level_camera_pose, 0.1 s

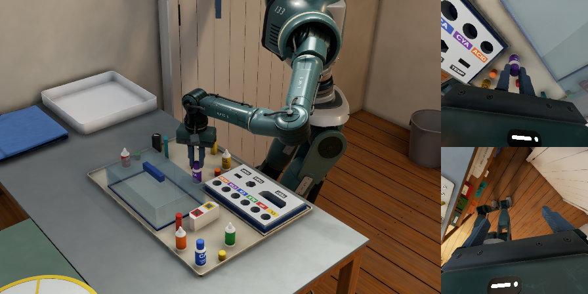R -7 635 2005, 0 100 0, -3 0 100, 110. L -68 904 1369, -1 100 1, -97 -1 23, 19. Base. Camera 985, 0 53 85, 100 0 0
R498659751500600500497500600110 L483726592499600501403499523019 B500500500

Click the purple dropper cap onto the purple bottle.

L483726592499600501403499523032
